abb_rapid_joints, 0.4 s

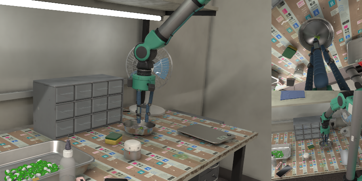R joints -60 51 25 61 0 42 1, 459 757 71, 0 0 -100, 86 -51 0, 31. Torso joints 190. Camera -841 886 450, 98 -7 -19, -6 -100 5
MoveAbsJ [-60.4,51.0,25.4,61.2,0.2,42.3,0.8], vmax, fine, tool0;
g_MoveTo 31.4;
Set_torso [189.6];

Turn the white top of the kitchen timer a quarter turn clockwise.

MoveAbsJ [-66.1,45.8,26.6,65.6,-0.3,42.2,-17.0], vmax, fine, tool0;
g_MoveTo 67.0;
